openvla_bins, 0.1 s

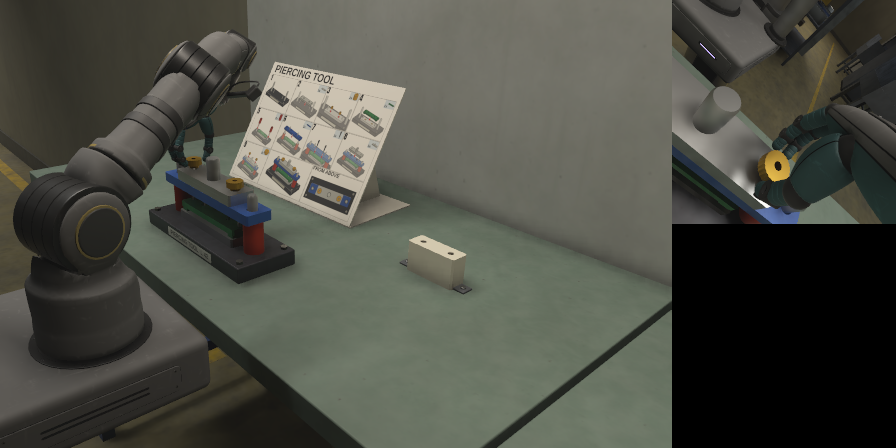R -268 -124 1151, -3 92 40, -78 23 -58, 33, tips 13 16 105, 20 62 105, 6 62 105. Base. Camera 500, 2 -92 -40

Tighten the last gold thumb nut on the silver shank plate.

128 128 128 128 128 128 107 128 128 128 128 128 128 128 128 128 128 128 128
